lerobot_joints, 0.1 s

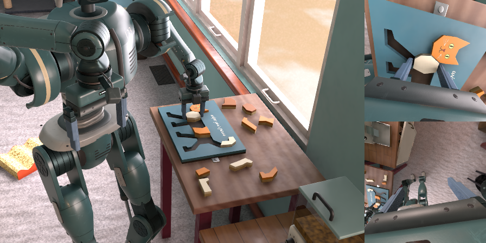R joints -20 137 39 106 -45 86 -140, 386 -250 494, 0 0 -100, 0 -100 0, 110. L joints 97 145 -147 119 -129 49 141, 17 466 32, -1 1 -100, 50 86 0, 63. Torso joints 456. Base. Camera 1052 -715 1070, -56 61 -56, 72 69 3
{"right_j1.pos": -19.9, "right_j2.pos": 137.3, "right_j3.pos": 38.9, "right_j4.pos": 106.5, "right_j5.pos": -45.4, "right_j6.pos": 86.2, "right_j7.pos": -140.5, "right_grip.pos": 100, "left_j1.pos": 96.5, "left_j2.pos": 144.9, "left_j3.pos": -147.2, "left_j4.pos": 118.5, "left_j5.pos": -128.7, "left_j6.pos": 49.1, "left_j7.pos": 141.5, "left_grip.pos": 57, "t1.pos": 456.1, "forward.pos": 0.0, "left.pos": 0.0, "turn_left.pos": 0.0}

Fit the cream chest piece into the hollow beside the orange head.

{"right_j1.pos": -19.9, "right_j2.pos": 137.3, "right_j3.pos": 38.9, "right_j4.pos": 106.5, "right_j5.pos": -45.4, "right_j6.pos": 86.2, "right_j7.pos": -140.5, "right_grip.pos": 100, "left_j1.pos": 96.2, "left_j2.pos": 145.0, "left_j3.pos": -146.9, "left_j4.pos": 118.9, "left_j5.pos": -128.6, "left_j6.pos": 49.2, "left_j7.pos": 141.5, "left_grip.pos": 65, "t1.pos": 456.2, "forward.pos": -0.1, "left.pos": 0.0, "turn_left.pos": 0.0}
